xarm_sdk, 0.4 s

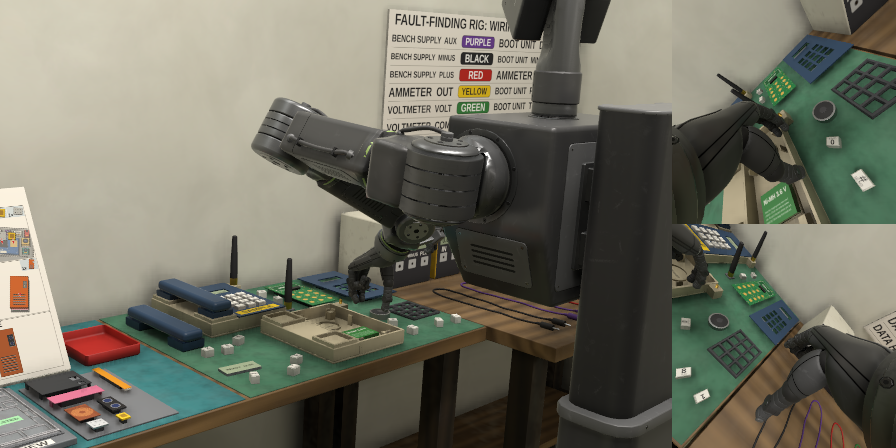R 434 -285 118, 0 0 -100, 98 17 0, 81, tips 13 -10 103, 18 89 104, 3 90 105, -11 90 102, -24 88 86. L 443 -76 54, 0 -1 -100, -100 0 0, 52, tips 13 -7 104, 20 -71 105, 5 -72 105, -8 -34 55, -18 -33 50. Base. Camera -624 1063 526, 70 -68 -21, -69 -72 5
right.set_servo_cartesian([433.7, -284.8, 118.0, 179.8, 0.0, 100.0])
right.set_gripper_position(850)
right.move_thumb(12.5, -10.3, 103.3)
right.move_index(17.7, 89.0, 104.3)
right.move_middle(3.3, 89.5, 105.3)
right.move_ring(-10.5, 89.9, 102.2)
right.move_little(-23.7, 87.9, 85.8)
left.set_servo_cartesian([442.8, -76.0, 54.5, 179.9, -0.3, -90.0])
left.set_gripper_position(548)
left.move_thumb(12.6, -7.1, 104.5)
left.move_index(19.9, -71.4, 105.3)
left.move_middle(5.1, -71.7, 105.5)
left.move_ring(-7.9, -34.2, 55.2)
left.move_little(-18.1, -32.9, 49.6)
base.move(0.0, 0.0, 0.0)

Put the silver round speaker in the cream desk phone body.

right.set_servo_cartesian([433.5, -284.5, 117.7, 179.9, 0.0, 100.0])
left.set_servo_cartesian([481.8, -145.0, 35.9, 180.0, -0.4, -89.9])
left.set_gripper_position(551)
left.move_thumb(12.6, -7.0, 104.5)
left.move_index(19.8, -71.6, 105.3)
left.move_middle(5.1, -71.9, 105.5)
left.move_ring(-7.9, -34.2, 55.3)
left.move_little(-18.2, -33.3, 49.2)
base.move(0.1, 0.1, 0.0)
